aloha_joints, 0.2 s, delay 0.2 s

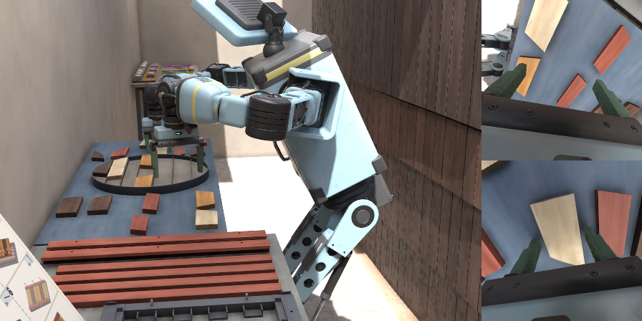R joints 109 59 -92 101 86 -84 132, 503 -340 22, 0 0 -100, -100 0 0, 72. L joints 126 70 -92 121 97 -95 -24, 417 333 132, 0 0 -100, 97 25 0, 110. Torso joints 415. Base. Camera 378 1873 583, -8 -96 -27, -100 9 -2
[2.202, 1.214, -1.611, 2.109, 1.691, -1.650, -0.415, 1.00, 1.911, 1.031, -1.597, 1.760, 1.494, -1.464, 2.302, 0.65, 0.415, 0.000, 0.000, 0.000]

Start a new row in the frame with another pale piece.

[2.202, 1.214, -1.611, 2.109, 1.692, -1.650, -0.415, 1.00, 1.911, 1.031, -1.597, 1.760, 1.493, -1.464, 2.302, 0.44, 0.415, 0.000, 0.000, 0.000]
